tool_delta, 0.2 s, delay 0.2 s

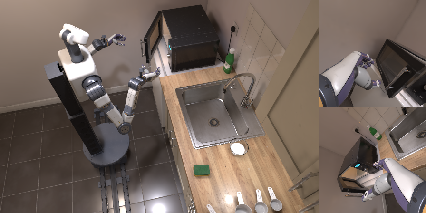R -101 1254 1228, -7 16 98, 95 31 2, 96, tips 15 -12 123, 21 106 124, 4 106 125, -13 107 122, -28 104 102. L -338 1353 1630, 90 43 -1, -10 17 -98, 57, tips 15 -12 124, 21 -84 126, 4 -83 125, -12 -81 122, -27 -83 109. Base. Camera 1497, -2 82 58, 100 3 0

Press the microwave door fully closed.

R500500500 L526503567480477495475t501476496i500514498m500508499r500504500l500504500
